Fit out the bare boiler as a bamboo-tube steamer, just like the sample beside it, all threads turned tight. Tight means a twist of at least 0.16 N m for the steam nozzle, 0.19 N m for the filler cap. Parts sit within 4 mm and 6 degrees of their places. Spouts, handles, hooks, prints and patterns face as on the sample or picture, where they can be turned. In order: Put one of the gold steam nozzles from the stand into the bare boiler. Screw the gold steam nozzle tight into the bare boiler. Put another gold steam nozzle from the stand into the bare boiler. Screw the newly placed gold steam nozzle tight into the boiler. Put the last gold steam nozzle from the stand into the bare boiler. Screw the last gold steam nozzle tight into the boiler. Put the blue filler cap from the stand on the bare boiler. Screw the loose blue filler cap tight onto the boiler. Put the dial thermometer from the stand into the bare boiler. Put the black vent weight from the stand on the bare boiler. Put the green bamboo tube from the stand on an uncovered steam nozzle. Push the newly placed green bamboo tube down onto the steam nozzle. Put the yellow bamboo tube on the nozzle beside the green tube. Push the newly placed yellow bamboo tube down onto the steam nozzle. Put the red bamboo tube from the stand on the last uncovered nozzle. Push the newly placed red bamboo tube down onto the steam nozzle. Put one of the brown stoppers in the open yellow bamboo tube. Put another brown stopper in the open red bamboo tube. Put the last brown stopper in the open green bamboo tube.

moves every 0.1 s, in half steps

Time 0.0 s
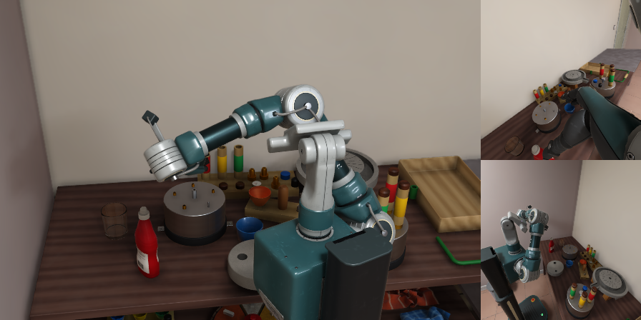C531 R462691564459567562581496558096t515488623i521606624m504606625r487607622l472604602e533648553

R502500498
B500501504
B499502515
B497505531
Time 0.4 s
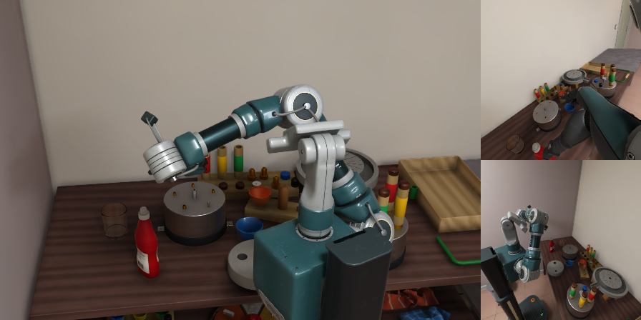C531 R461691562458567561580496560096t515488623i521606624m504606625r487607622l472604602e533648553

B495507547
B493510559
B492511569
B492512575
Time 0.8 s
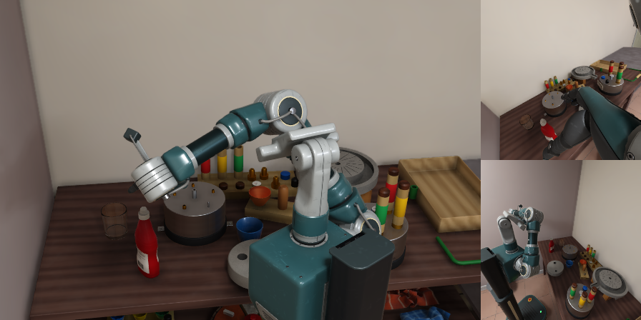C531 R450691542448567553569496573096t515488623i521606624m504606625r487607622l472604602e523648546

B492512579
B492512578
B492511574
B493510566
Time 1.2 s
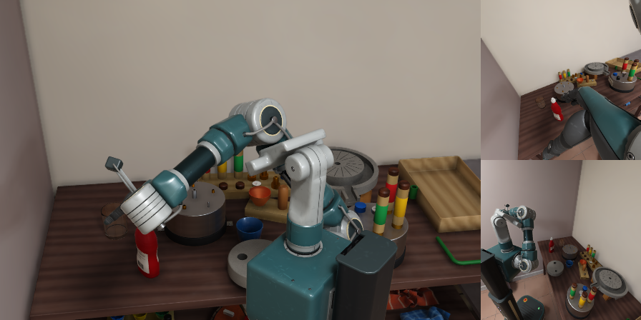C531 R440691515438567541552496586096t515488623i521606624m504606625r487607622l472604602e511648534

B494509556
B496507543
B497504528
B499502513
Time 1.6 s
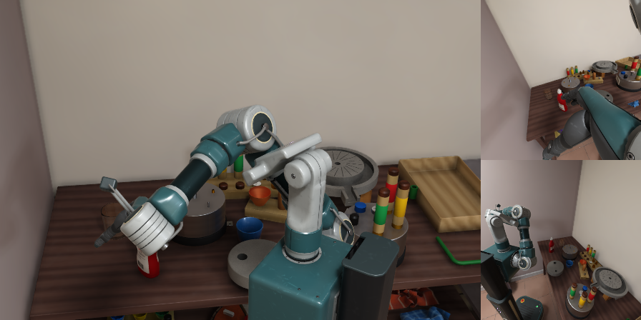C531 R438691500434567534542496591096t515488623i521606624m504606625r487607622l472604602e505648526

B501499509
B503497519
B505495537
B508495553
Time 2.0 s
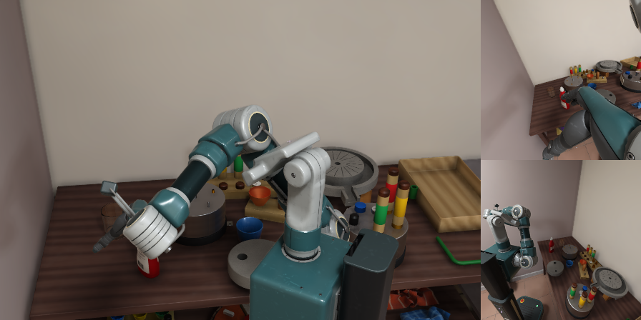C531 R437691495432567529536496593096t515488623i521606624m504606625r487607622l472604602e503648525

B510493564
B511492572
B511491578
B511492580
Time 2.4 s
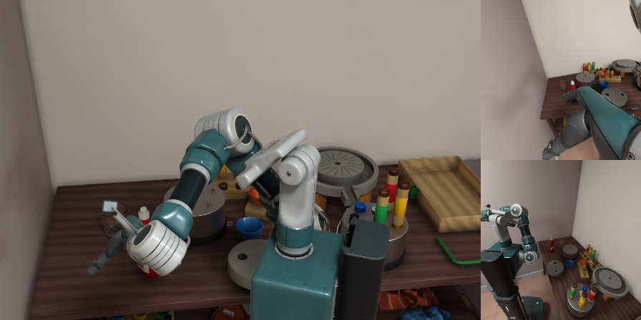C531 R435691478428568515516496599096t515488623i521606624m504606625r487607622l472604602e494648521

B511492578
B510492571
B509493563
B507494551
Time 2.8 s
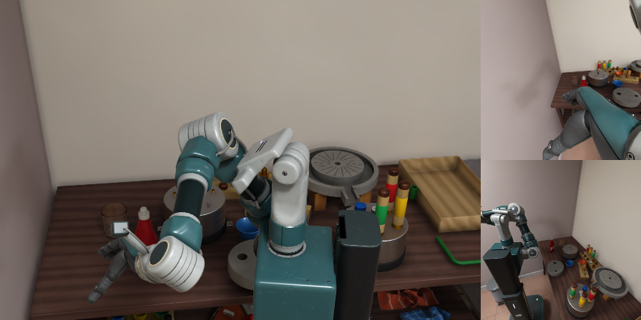C531 R437691461426567500497496600096t515488623i521606624m504606625r487607622l472604602e486648515

B506496537
B503498521
hold
hold
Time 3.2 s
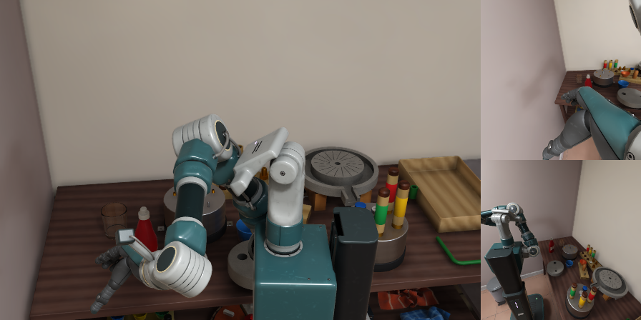C531 R438691457426567496491496600096t515488623i521606624m504606625r487607622l472604602e484648512

hold
hold
hold
hold
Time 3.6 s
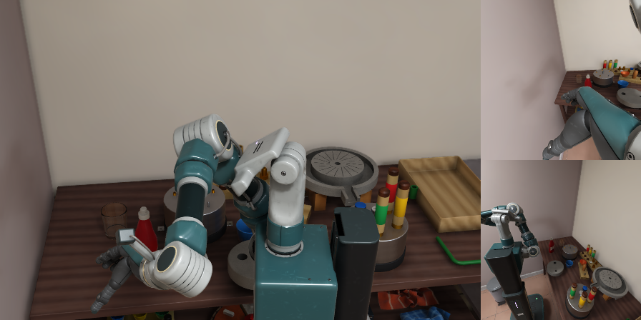C531 R438691457426567496491496600096t515488623i521606624m504606625r487607622l472604602e484648512

R504494500
R504484500e500484500
R504470500e500470500
R502460500e498458500
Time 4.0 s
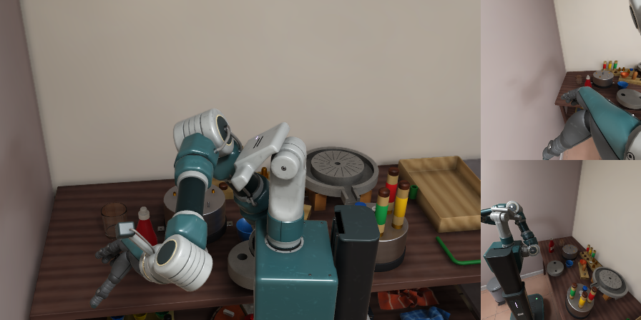C531 R438687457426567496491496600096t515488623i521606624m504606625r487607622l472604602e484645512

R502452500e500456500
R502444500e502454502
R502446500e502456502
R502452500e500456500
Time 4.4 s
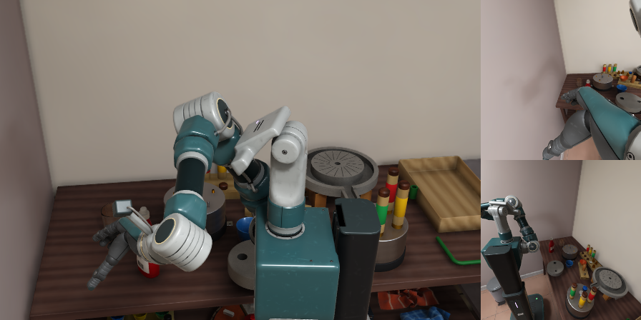C531 R438676457426568496491496600096t515488623i521606624m504606625r487607622l472604602e484636512

R502456500e500456500
R502458500e498456500
R504458500e498456500
R504454500e498454500
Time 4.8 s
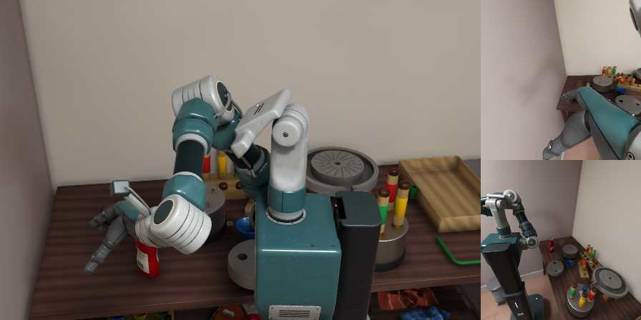C531 R438667457426567496491496600096t515488623i521606624m504606625r487607622l472604602e484627512

R504454500e500454500
R502454500e500454500
R502456500e500456500
R502456500e500456500
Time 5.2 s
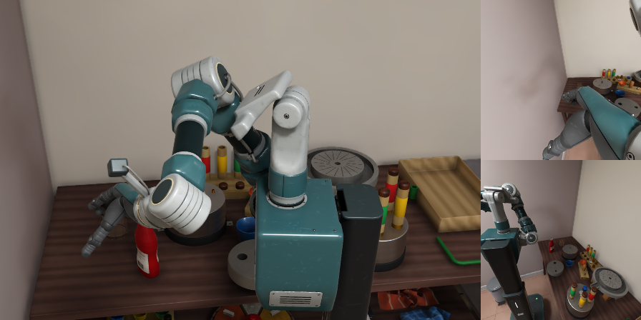C531 R438658457426567496491496600096t515488623i521606624m504606625r487607622l472604602e484618512

R502456500e500456500
R504454500e500456500
R504454500e498456500
R504456500e498456500
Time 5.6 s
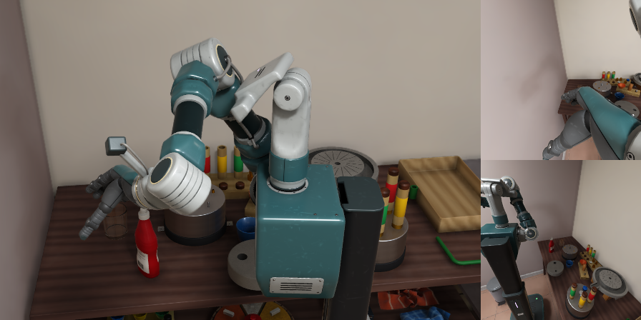C531 R438649457426567496491496600096t515488623i521606624m504606625r487607622l472604602e484609512

R502462502e496456500
R502474502e496462500
R502486500
hold
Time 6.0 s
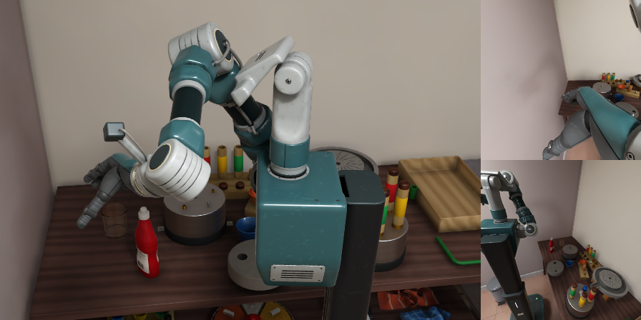C531 R438645457426567496491496600096t515488623i521606624m504606625r487607622l472604602e484601512

hold
hold
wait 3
Ri501500500r500487501l500497502
Ri502500500m501500500r500460494l502476507
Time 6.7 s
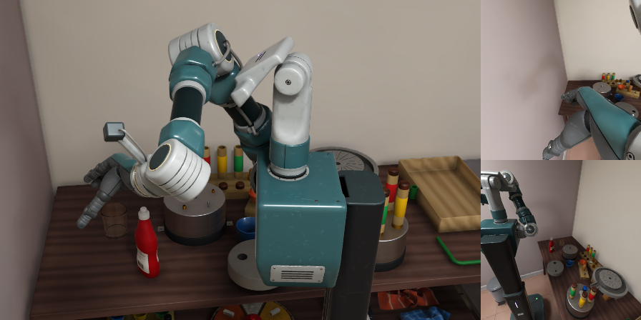C531 R438645457426567496491496600096t515488623i521606624m504606625r487604622l472604603e484602512

Rm502500500r502439468l506444494
Ri502500500m502500500r503449451l507439465
Rr502476453l504462454
Rr501495474l501490464
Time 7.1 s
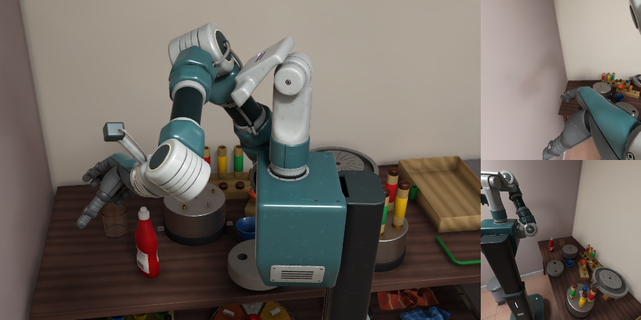C531 R438645457426567496491496600096t515488623i524605624m506606625r490540576l479538575e484602512

Rl500501488
Rt500501500i500497501m500499500r500500497l501501495
R492502496486494497500t500506501i500490501m500493500
R476506489468488495500t500511501i500486501m500488500
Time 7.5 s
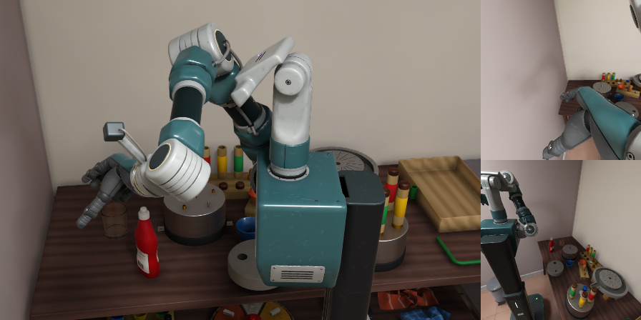C531 R437645456427568494490499600096t515490623i524601625m506604625r490540566l479539561e483602513

R463508484450484490500t500515501i500488500m500488500
R455506482439482487500t500513500i500490500m500488500
R453502482431482487500t500512500i500489500m500488500
R455498484427486487500t500513500i500489500m500488500
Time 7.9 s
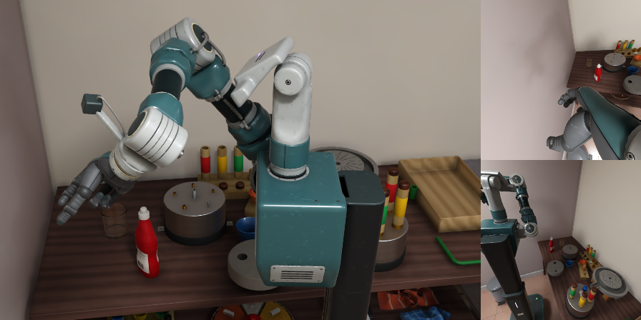C531 R429646451435564459481538590066t515506624i524585626m506588625r490540566l479539560e473605527

R456492490425488484500t500513500i500489500m500488500
R458488496425490482500t500504500i500495500m500494500
R458484504425494480500t500502500i500496500m500495500
R459484510427496481500t500499500m500499500
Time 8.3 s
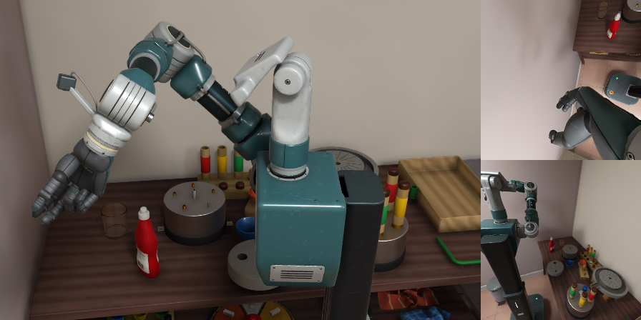C531 R420643448445541427483580558047t515516624i524576626m506578625r490540566l479539560e462614547

R461480520427498479500t501512499i499493499m500494499r500500499l500500498e465568602
R465480528427498479500t500502500i500499500m500498500r501500500l500500499
R468480539427500477500t500509499i500496499m500495499r500500499
R472482547429500475500t499497500i500503500m500501500r500500501l500500501
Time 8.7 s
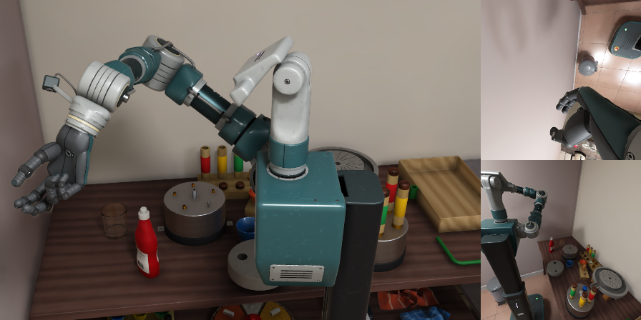C531 R412638454449508414497599511037t515521624i524572625m506574625r490540565l479539559e456629567

R475482557429500475500
R481482563429500475500
R487484573429502473500
R492486580429500473500
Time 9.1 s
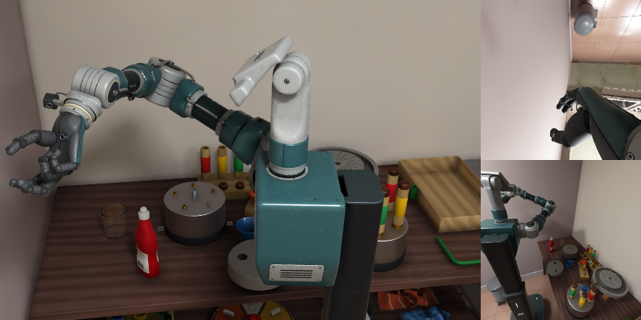C531 R408633467447476419516591463040t515519624i523574625m506575625r490540566l478539560e456648586

R500488590429500473500
R504488596429500473500
R511488603429500471500
R517490605429498471500
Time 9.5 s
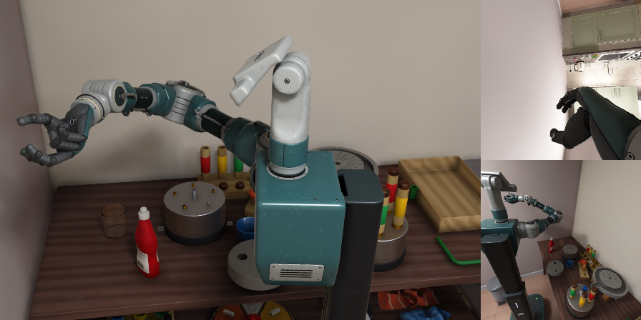C531 R407629488439452438531558425040t515519624i523574625m506575625r490540566l478539560e465670601

R521492609431500471500
R521494613431500471500
R523498615431500471500
R523502617429502469500
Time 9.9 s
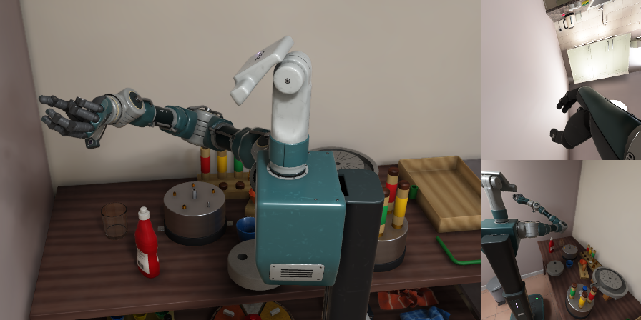C531 R410628513427443464538509408041t515519624i523574625m506575625r490540566l478539560e479693609

R520506619431504469500
R516510621431504467500
R512520623431506467500
R508528623432508465500
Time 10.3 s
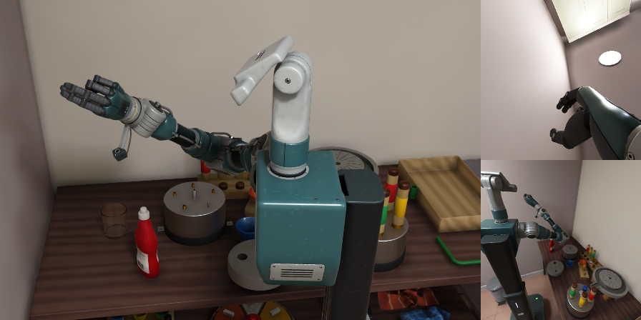C531 R412631539413452492531458415041t515519624i523574625m506575625r490540566l478539560e495713608

R504538620436508465500
R502544618438510465500
R501554614440512463500
R503560610442514463500
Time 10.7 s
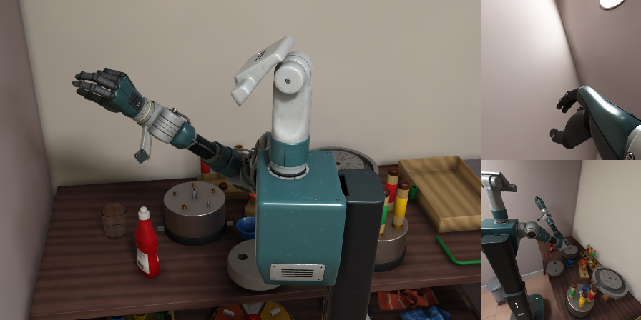C531 R412642564404477514511421440041t515519624i523574625m506575625r490540566l478539560e510724605

R503568606444516465500e572520491
R507574604446518465500e570516491
R511578601448520466500e566512491
R515582597449520468500e564510491
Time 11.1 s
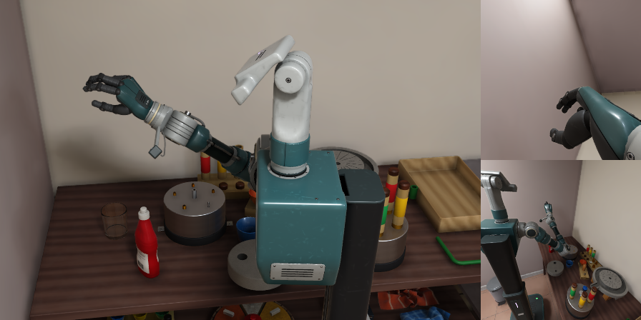C531 R414658586404509528484405474041t515519624i523574625m506575625r490540566l478539560e524727604

R522586593451522468500
R528588591453524468500
R536588588455524470500
R540590584457526470500
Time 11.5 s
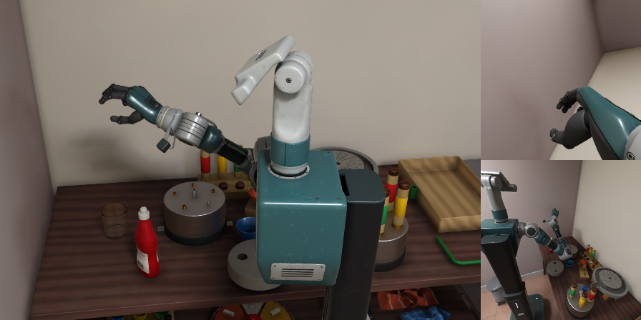C531 R419677605414539534462408509041t515519624i523574625m506575625r490540566l478539560e536728602

R548590580459528470500
R554588577461528470500
R565586573461530472500e551500484
R571584571463530472500e549498484
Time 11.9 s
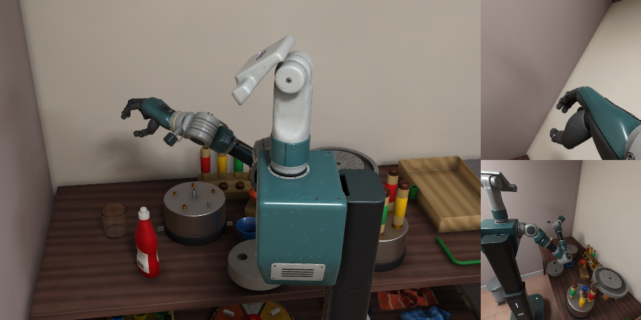C531 R431696621431564534450424541041t515519624i523574625m506575625r490540566l478539560e546729598

R579580568463532474500e545498482
R583578564465534474500
R591572556465534474500
R598568553467536472500
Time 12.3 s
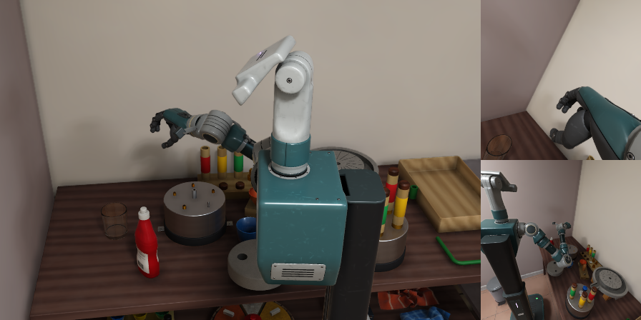C531 R448713634451583528451447569041t515519624i523574625m506575625r490540566l478539560e555729594

R604560551469538473500e535492486
R610556547469538475500e535490488
R616548541471540475500e535490488
R621542534471540477500e531492487
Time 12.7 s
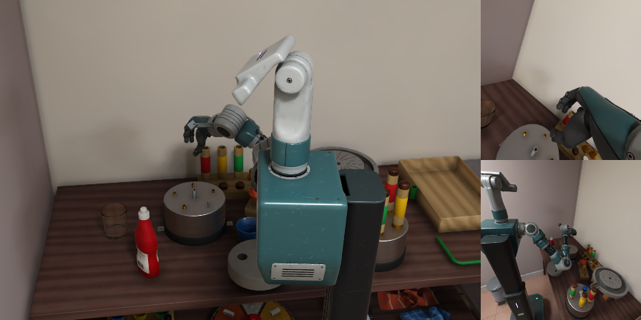C531 R471725643473594519464472589041t515519624i523574625m506575625r490540566l478539560e562728590

R615528527475540477500e526488491
R607520521479536479500e524486495
R595510514481532481500
R586506510485530483500
